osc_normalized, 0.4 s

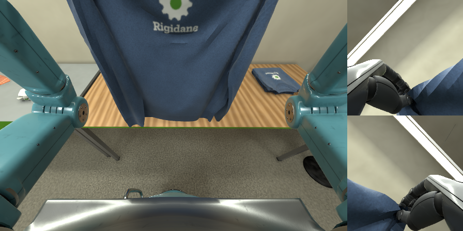R 504 -227 682, 93 -1 -37, 37 -1 93, 0, tips 15 43 122, 20 57 125, 3 57 124. L 509 204 681, 93 0 -37, -37 0 -93, 0, tips 12 -44 122, 20 -55 125, 4 -56 125. Base. Head 0 52. Camera 118 0 639, 62 0 -79, 0 -100 0

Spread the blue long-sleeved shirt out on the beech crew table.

[0.000, 0.000, 0.000, 0.000, 0.000, 0.000, 0.99, 0.000, 0.000, 0.000, 0.000, 0.000, 0.000, 0.000, 0.000, 0.000, 0.000, 0.000, 0.000, 0.000, 0.000, 0.000, 1.00, 0.000, 0.000, 0.000, 0.000, 0.000, 0.000, 0.000, 0.000, 0.000, 0.000, 0.000, 0.000, 0.000, 0.000]
